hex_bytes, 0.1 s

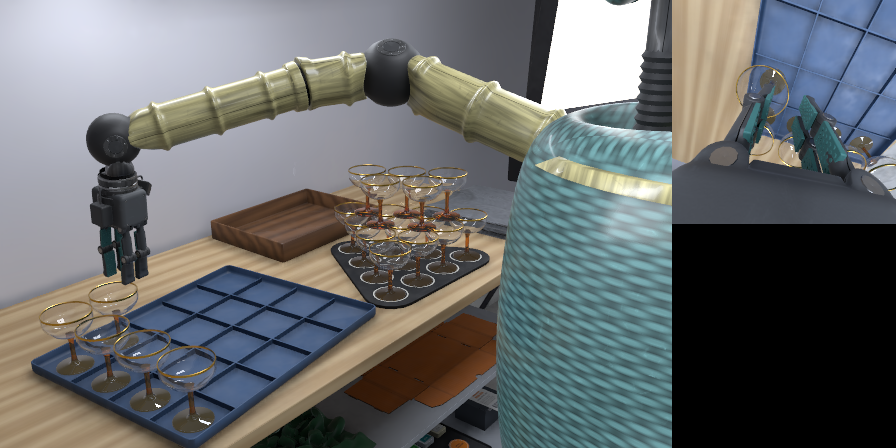R -385 468 1113, -7 100 6, 82 9 -57, 35. Camera 631, -1 34 94, 100 3 0

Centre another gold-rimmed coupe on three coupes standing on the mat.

7EE7FD829800800800AF0
